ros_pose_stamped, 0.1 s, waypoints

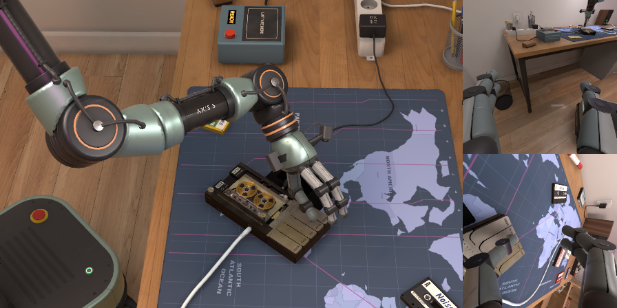R 360 -688 94, -8 -74 -67, -7 -67 74, 72, tips 0 -46 146, 12 43 147, -12 42 146. L 503 354 78, 33 -90 -28, -94 -33 -4, 126, tips 0 75 145, 12 -74 147, -12 -74 147. Camera -249 -1206 1137, 42 52 -75, 75 -66 -4
right_pose: {position: {x: 0.3602, y: -0.6884, z: 0.0943}, orientation: {x: 0.913, y: -0.049, z: -0.024, w: 0.405}}
right_gripper: {position: 0.0716}
right_thumb: {thumb_x: 0.0000, thumb_y: -0.0461, thumb_z: 0.1456}
right_index: {index_x: 0.0115, index_y: 0.0427, index_z: 0.1465}
right_middle: {middle_x: -0.0115, middle_y: 0.0425, middle_z: 0.1464}
left_pose: {position: {x: 0.5032, y: 0.3543, z: 0.0784}, orientation: {x: 0.644, y: -0.473, z: 0.500, w: 0.334}}
left_gripper: {position: 0.1261}
left_thumb: {thumb_x: 0.0000, thumb_y: 0.0751, thumb_z: 0.1454}
left_index: {index_x: 0.0115, index_y: -0.0741, index_z: 0.1465}
left_middle: {middle_x: -0.0115, middle_y: -0.0741, middle_z: 0.1465}

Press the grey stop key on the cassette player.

right_pose: {position: {x: 0.3604, y: -0.6880, z: 0.1009}, orientation: {x: 0.913, y: -0.048, z: -0.025, w: 0.404}}
right_thumb: {thumb_x: 0.0000, thumb_y: -0.0451, thumb_z: 0.1457}
right_index: {index_x: 0.0115, index_y: 0.0426, index_z: 0.1466}
right_middle: {middle_x: -0.0115, middle_y: 0.0426, middle_z: 0.1465}
left_pose: {position: {x: 0.5027, y: 0.3553, z: 0.0781}, orientation: {x: 0.643, y: -0.473, z: 0.501, w: 0.334}}
